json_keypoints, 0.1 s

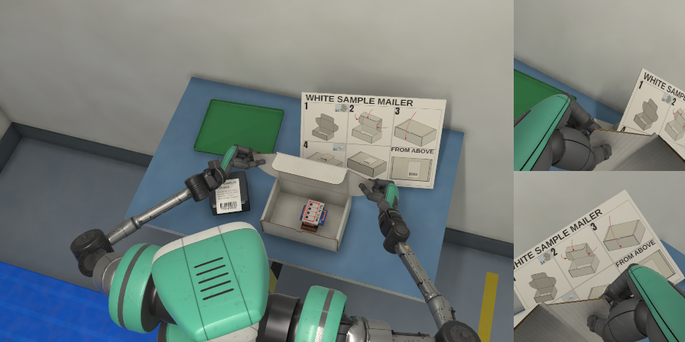R 547 -205 180, 43 81 -41, 89 -47 1, 0, tips 15 37 124, 17 51 125, 6 43 71, -10 40 63, -21 40 56. L 557 112 184, 36 -85 -38, -92 -38 -1, 0, tips 15 -37 125, 16 -54 126, 6 -43 74, -10 -40 66, -21 -39 59. Base. Camera -325 -298 1716, 47 23 -85, 29 -95 -10
{"right": {"points": [495.6, -301.9, 229.1, 538.0, -200.6, 179.7, 555.7, -209.9, 179.8], "thumb": [15.3, 36.6, 124.0], "index": [16.9, 50.6, 125.1], "middle": [6.5, 43.3, 71.0], "ring": [-9.6, 40.0, 62.9], "little": [-21.3, 39.7, 56.4]}, "left": {"points": [513.9, 214.1, 229.3, 547.8, 108.0, 183.5, 566.2, 115.7, 183.7], "thumb": [15.3, -36.8, 124.9], "index": [16.2, -54.2, 126.3], "middle": [5.8, -43.3, 73.9], "ring": [-9.8, -40.3, 65.9], "little": [-21.3, -38.8, 59.4]}, "base": [0.0, 0.0, 0.000]}

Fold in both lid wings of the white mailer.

{"right": {"points": [484.6, -296.0, 228.6, 536.7, -199.3, 179.2, 553.4, -210.3, 179.4], "thumb": [16.3, 48.0, 120.2], "index": [18.4, 41.4, 121.7], "middle": [6.5, 43.3, 68.9], "ring": [-9.6, 40.0, 59.9], "little": [-20.3, 40.7, 54.5]}, "left": {"points": [502.4, 207.1, 229.0, 545.8, 104.5, 183.1, 563.5, 113.9, 183.3], "thumb": [16.2, -47.4, 120.3], "index": [18.3, -43.4, 121.7], "middle": [5.8, -43.3, 70.9], "ring": [-9.8, -40.3, 62.9], "little": [-20.8, -39.3, 56.9]}, "base": [0.0, -0.1, 0.000]}
